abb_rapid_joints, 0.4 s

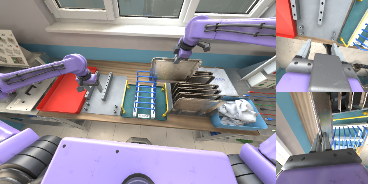R joints 145 25 35 94 -35 -67 -31, 585 -182 1166, 31 0 -95, -95 0 -31, 10. L joints 138 72 39 122 -52 -94 71, 419 309 1040, 0 0 -100, -1 -100 0, 70. Torso joints 828. Base. Head 5 58. Camera 119 6 1530, 53 5 -85, 9 -100 0
T_ROB_R: MoveAbsJ [144.8,25.3,35.3,93.9,-34.5,-67.1,-31.2], vmax, fine, tool0;
T_ROB_R: g_MoveTo 9.8;
T_ROB_L: MoveAbsJ [137.9,71.6,38.7,122.3,-52.5,-94.2,71.3], vmax, fine, tool0;
T_ROB_L: g_MoveTo 70.1;
Set_torso [828.3];
Set_base [0.0,0.0,0.0];
Set_head [5.0,58.0];

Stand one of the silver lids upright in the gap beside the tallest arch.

T_ROB_R: MoveAbsJ [140.0,8.5,42.0,85.1,-28.8,-67.6,-22.2], vmax, fine, tool0;
T_ROB_R: g_MoveTo 0.0;
T_ROB_L: MoveAbsJ [138.0,71.7,38.7,122.4,-52.5,-94.2,71.3], vmax, fine, tool0;
